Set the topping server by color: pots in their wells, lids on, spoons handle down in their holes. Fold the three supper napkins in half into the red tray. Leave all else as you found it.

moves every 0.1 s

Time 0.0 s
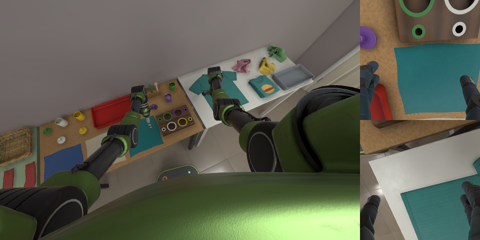C566 R560715390500600500474500597126t500425646i512574647m488574647e555630324 L446721356500600500526500403126t500575645i512426647m488426647e445633292

R500499498 L500499498
B501503500
B505511500
B509522500
B514533500
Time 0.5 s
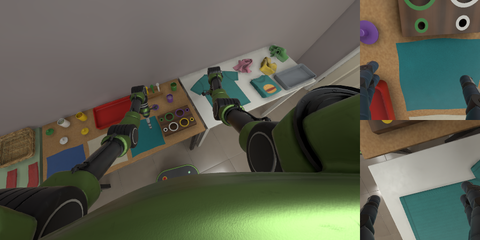C566 R555717386499600500475500597126t500425646i512574647m488574647e549632321 L440722354499600500525500403126t500575645i512426647m488426647e439634290

B518542500
R495497499 B521550500
B524556500
B525560500
B526561500
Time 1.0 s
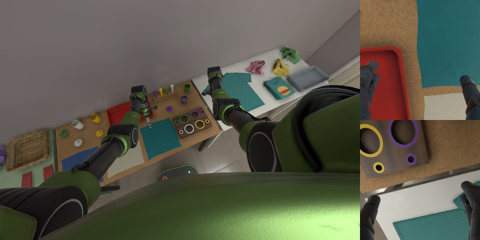C565 R554714390500600500475500597126t500425646i512574647m488574647e552629324 L439720357500600500525500403126t500575645i512426647m488426647e442632293

B525560500
B525558499
R500499498 B523554499
B520547500
B516539501
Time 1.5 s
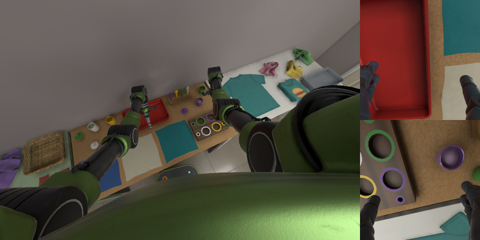C565 R559713391500600500476500597126t500425646i512574647m488574647e553629325 L444719360500600500524500403126t500575645i512426647m488426647e443631296

L502498498 B512529500
B508519500
hold
hold
hold
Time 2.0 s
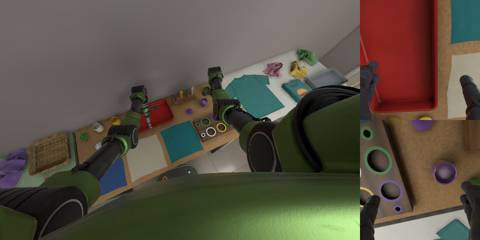C565 R561711389500600500475500597126t500425646i512574647m488574647e555627324 L446717357500600500525500403126t500575645i512426647m488426647e444630293

hold
hold
hold
R497498499501499500500 L497499500501501499500
R498498501501498501500t500501500i500499500m500499500 L498499502502502499500t500499500i500501500m500501500
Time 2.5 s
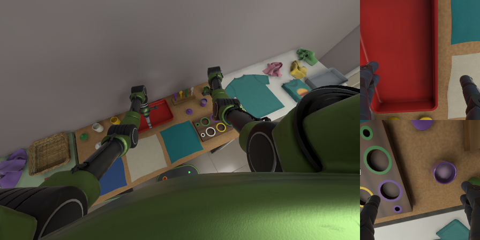C565 R559711389500600500474500597126t500425646i512574647m488574647e553627324 L444717358500600500524500403126t500575645i512426647m488426647e443629294

R498498503502495503500 L498498506504504498500
R496498507504493504500 L496497510506506497500
R493497510506489505500t500504501i500497501m500497501 L493496515509509496500t500496501i500503501m500503501
R490497512507487506500t500502500i500498500m500498500 L490495519512511495500t500498500i500502500m500502500
R488495515508484507500t500505502i500496501m500496501 L488494522514514495500t500495502i500504502m500504502
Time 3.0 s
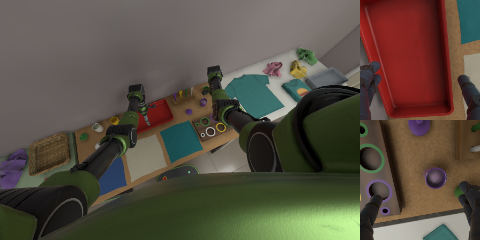C565 R553713394492600506462491592124t500429646i512570647m488570647e549630324 L438718365506599511514510401125t500572646i512429647m488429647e438632294

R487494516508482507500t500501499i500499499m500499499 L486493523515516495500t500499499i500502499m500502499
R487493516508480507500t500505501i500497501m500497501 L485491524515518495500t500495501i500503501m500503501
R488493515509479507500t500500499i500499499m500499499 L485491522514519496500t500500499i500500499m500500499
R488493514509478506500t500503501i500497501m500497501 L484489521514519497500t500497501i500502501m500502501
R489493513508478505500t500508502i500493501m500493501 L484489519514519498500t500491502i500507502m500507502
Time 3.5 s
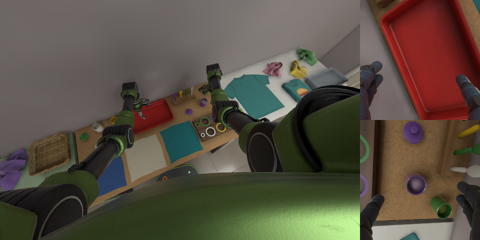C565 R548711402479597514438476575117t500432647i512567647m488567647e549631323 L433715375518594529489531406119t500568647i512432648m488432648e435632293

R489492511508478504500t500501500i500499500m500499500 L483489517514520499500t500499500i500500499m500500499
R489492510507479504500t500506501i500495501m500495501 L482489515513520500500t500493501i500505501m500505501
R490493508507478504500t500496498i500502499m500502499 L482490512512521501500t500503498i500498498m500498498
R491493508507478503500t500505501i500495501m500495501 L481490510511521502500t500498500i500501500m500501500
R492493506507478502500t500498498i500501498m500501498 L481491508510522503500t500488501i500509501m500509501
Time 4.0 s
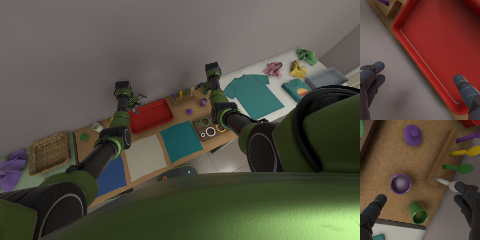C565 R547706406470594515421466551111t500436647i512564648m488564648e551630321 L429709381528589537464545419112t500564647i512435647m488435647e435631291

R492494505507478501500t500504500i500498500m500498500 L480490506510522504500t500501499i500500499m500500499
R493494503506477500500t500498498i500501498m500501498 L479491503509522505500t500496500i500504500m500504500
R493495502506477500500t500503500i500497500m500497500 L479492501509522505500t500506498i500498499m500498499
R494495501506477499500t500511501i500491501m500491501 L478493499508522506500t500499500i500501500m500501500
R495496500505478498500t500501500i500499500m500499500 L477495497506522507500t500493501i500505501m500505501
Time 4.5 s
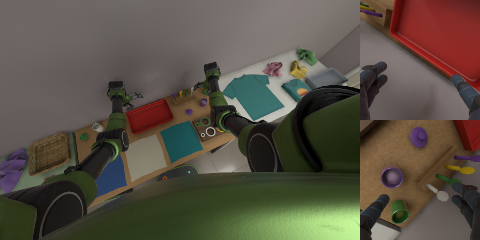C565 R544704408464593512408463515098t500443647i512558648m488558648e550632318 L420705383535586538435552444104t500560647i512439648m488439648e432632289

R496496500505478498500t500505500i500495500m500495500 L477496495505522507500t500501500i500499500m500499500
R498497499505477497500t500496499i500503499m500503499 L476496493504521508500t500494500i500505500m500505500
R499498498505477496500t500501500i500499500m500499500 L475497492504521509500t500504498i500499498m500499498
R500499496504477495500t500497499i500501499m500501499 L475497490503522510500t500497500i500502500m500502500
R500499496504478495500t500502500i500497500m500497500 L474498488502522510500t500486500i500510501m500510501
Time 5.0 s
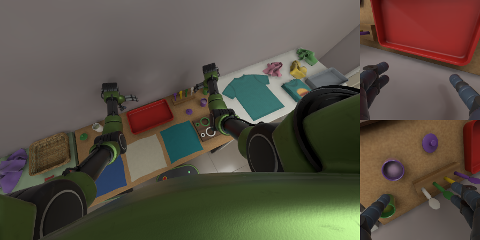C565 R543703408466594506407467485098t500442646i512558647m488558647e550634315 L410704381536588532417546469099t500558646i512442647m488442647e430634286

R501499495504478495500t500500499i500499499m500499499 L474499486501522510500t500499500i500501500m500501500
R502499496504478494500t500504500i500497500m500497500 L473500485501521511500t500495500i500505500m500505500
R503500495503478493500t500501500i500499500m500499500 L472500484500521512500t500507499i500498499m500498499
R504500495503478492500t500503500i500497500m500497500 L471501483499520512500i500499499m500499499
R505500495503478492500t500499500i500499500m500499500 L470501482498520513500t500503499i500498499m500498499
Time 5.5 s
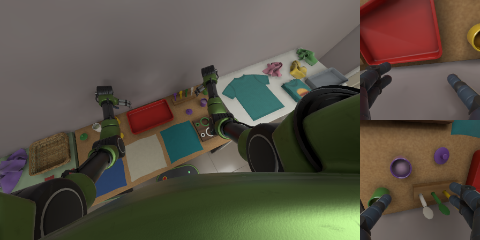C565 R544703406475597500416478451092t500445646i512554647m488554647e549637311 L397704374529593520404530500092t500555646i512446647m488446647e428636282

R505500495503479492500t500503500i500497500m500497500 L469500482497520513500t500497500i500501500m500501500
R506500494503479491500t500501500i500499500m500499500 L470499481496520513500t500499500i500502500m500502500
R507500495503479490500t500504500i500496500m500496500 L469499480496519514500t500495500i500505500m500505500
R508499495503479490500t500501500i500499500m500499500 L469500479495519514500t500500499i500502500m500502500
R508499496503481490500t500503500i500496500m500496500 L470499481495517513500t500495500i500503500m500503500
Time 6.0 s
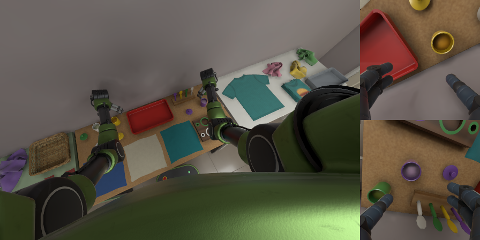C565 R547704404489599498433491426087t500447646i512552647m488552647e549639306 L384705366514599508405511527086t500552646i512449647m488449647e427638277

R508499496503483491500t500501500i500499500m500499500 L473498482495516512500t500501500i500500499m500501500
R506499497502486492500 L477498485496513510500i500500499m500500499
R505499498502489493500i500501500m500501500 L482498488496510509500i500499500m500499500
R504498499501492495500 L487498491497507506500m500499500
R503499498501495497500 L491498493498504504500
